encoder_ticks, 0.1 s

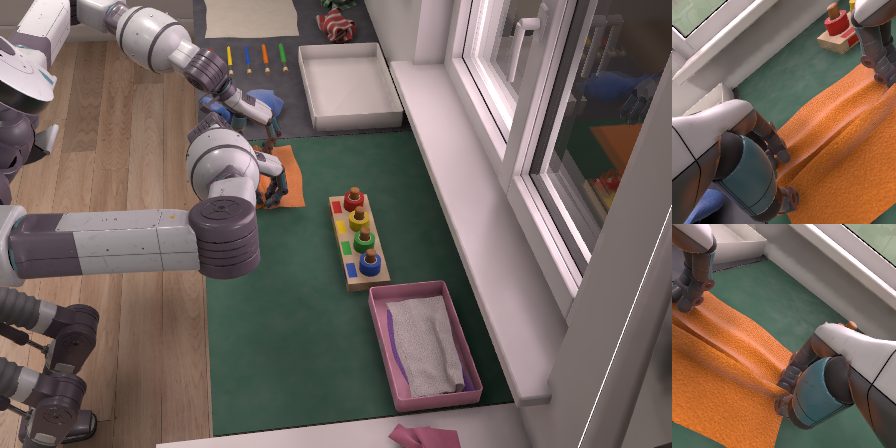R joints 131 6 -104 109 53 -78 98, 627 241 24, -1 0 -100, 98 22 -1, 0, tips 21 52 152, 29 70 154, 6 70 154. L joints 116 92 -91 128 56 -55 48, 604 445 26, -1 4 -100, -100 -1 0, 35, tips 21 -31 153, 30 -86 154, 6 -86 154. Torso joints 286. Base. Camera 675 -1175 1287, 7 72 -69, 100 -6 4
3537,2121,866,3291,2652,1157,3166,0,21,52,152,29,70,154,6,70,154,3370,3091,1015,3507,2679,1418,2589,35,21,-31,153,30,-86,154,6,-86,154,286,0,0,2048

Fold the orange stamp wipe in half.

3539,2122,869,3292,2655,1155,3164,0,23,63,148,29,62,151,6,68,152,3371,3092,1017,3507,2683,1415,2587,50,21,-22,153,30,-94,154,6,-94,154,286,0,0,2048
